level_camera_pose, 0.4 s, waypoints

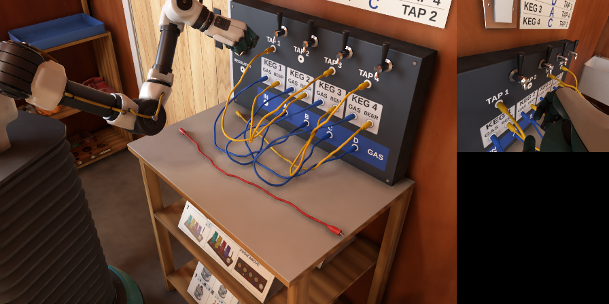R 26 461 1158, 35 85 40, 88 -15 -45, 15, tips 17 26 107, 17 68 108, 6 44 74, -10 40 66, -22 39 60. Base. Camera 754, -2 58 81, 100 4 0
R507615540535585540588485455015t500500500i500500500m500500500r500500500l500500500 B500500500

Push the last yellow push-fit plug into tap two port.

R491628558515591539598493480015l500500499
